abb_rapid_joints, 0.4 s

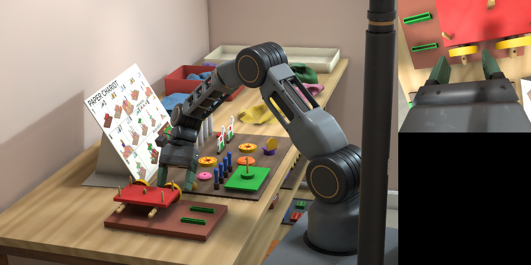R joints 17 40 91 34 70 -134, 526 -42 64, -8 58 -81, 99 14 0, 66. Torso joints 408. Base. Camera -351 1333 815, 47 -81 -35, -87 -48 -5
MoveAbsJ [17.4,39.6,91.5,34.1,69.8,-133.8], vmax, fine, tool0;
g_MoveTo 66.0;
Set_torso [408.3];
Set_base [0.0,0.0,0.0];

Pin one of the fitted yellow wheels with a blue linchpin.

MoveAbsJ [21.9,35.8,88.1,27.0,73.1,-132.4], vmax, fine, tool0;
g_MoveTo 61.0;
